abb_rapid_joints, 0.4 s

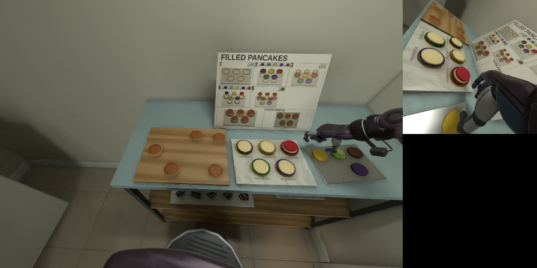R joints 78 59 -85 70 120 -65 -66, 538 -297 55, 0 1 -100, 39 92 1, 35, tips 12 7 93, 13 72 94, 5 36 62, -9 34 55, -18 34 49. Torso joints 641. Base. Camera 124 18 506, 61 18 -77, 28 -96 0
MoveAbsJ [78.4,58.7,-85.3,69.6,120.4,-64.6,-66.1], vmax, fine, tool0;
g_MoveTo 35.3;
Set_thumb [12.3,6.6,93.2];
Set_index [12.8,72.5,94.2];
Set_middle [5.2,36.4,62.0];
Set_ring [-8.6,34.2,55.1];
Set_little [-18.4,33.5,49.4];
Set_torso [640.7];
Set_base [0.0,0.0,0.0];

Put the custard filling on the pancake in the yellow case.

MoveAbsJ [73.8,57.7,-83.4,60.3,122.3,-65.9,-74.8], vmax, fine, tool0;
g_MoveTo 35.1;
Set_thumb [12.3,6.5,93.3];
Set_index [12.9,72.4,94.3];
Set_middle [5.2,36.4,62.1];
Set_ring [-8.7,33.4,55.8];
Set_little [-18.1,33.5,49.4];
Set_base [0.0,-0.2,0.0];
